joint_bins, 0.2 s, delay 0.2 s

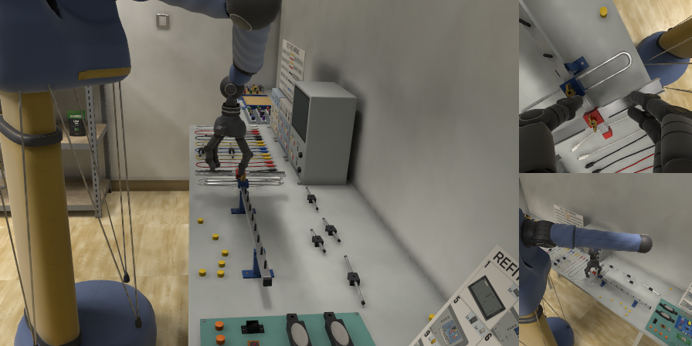R joints 38 87 -75 135 -65 -27 21, 336 -474 123, -2 0 -100, -36 93 1, 78, tips 0 -50 177, 15 50 178, -15 50 178. Torso joints 901. Base. Camera -588 -1599 676, 64 67 -37, 74 -67 6

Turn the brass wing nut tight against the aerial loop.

128 128 129 126 128 130 126 138 128 127 128 128 128 128 128 128 128 128 128 128 128
